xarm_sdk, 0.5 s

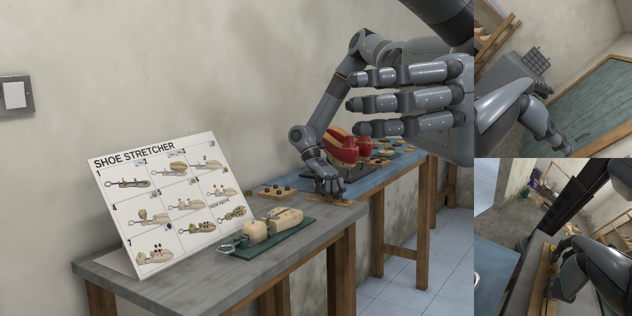R 227 -456 15, 2 2 -100, -55 84 0, 13, tips 17 26 108, 26 67 109, 6 44 75, -13 40 67. L 375 424 429, 88 -48 -5, -48 -88 1, 96, tips 17 13 122, 29 -106 123, 6 -107 125, -18 -107 121. Base. Camera 532 894 465, -1 -98 -22, -100 3 -6
right.set_servo_cartesian([227.4, -456.5, 14.7, 179.8, 1.5, -146.8])
right.set_gripper_position(116)
right.move_thumb(17.3, 25.5, 107.5)
right.move_index(25.8, 66.6, 109.1)
right.move_middle(5.6, 43.8, 75.1)
right.move_ring(-13.1, 40.1, 66.9)
left.set_servo_cartesian([375.1, 423.9, 429.1, 167.6, -86.8, -16.2])
left.set_gripper_position(850)
left.move_thumb(16.9, 12.6, 122.0)
left.move_index(29.1, -106.0, 123.5)
left.move_middle(5.6, -106.9, 124.6)
left.move_ring(-18.0, -107.0, 121.0)
base.move(0.0, 0.0, 0.0)

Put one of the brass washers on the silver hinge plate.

right.set_servo_cartesian([227.5, -456.6, 11.8, 179.8, 1.5, -146.8])
right.set_gripper_position(70)
right.move_thumb(17.3, 30.7, 107.3)
right.move_index(25.8, 62.7, 108.6)
right.move_middle(5.6, 44.3, 75.1)
right.move_ring(-13.1, 40.1, 66.6)
left.set_servo_cartesian([375.0, 424.1, 429.0, 167.3, -86.8, -15.9])
